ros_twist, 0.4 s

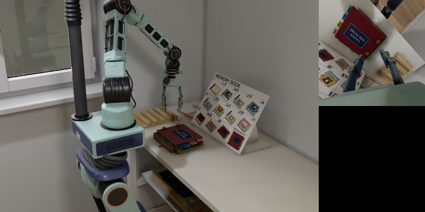R 394 187 159, 0 2 -100, -83 56 1, 60. Base. Camera -582 -1499 954, 44 82 -37, 88 -48 -1

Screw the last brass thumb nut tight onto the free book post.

twist: {linear: {x: -0.051, y: 0.001, z: 0.068}, angular: {x: 0.00, y: 0.00, z: 0.00}}
gripper: {position: 0.060}
cmd_vel: {linear: {x: 0.000, y: 0.000}, angular: {z: 0.000}}
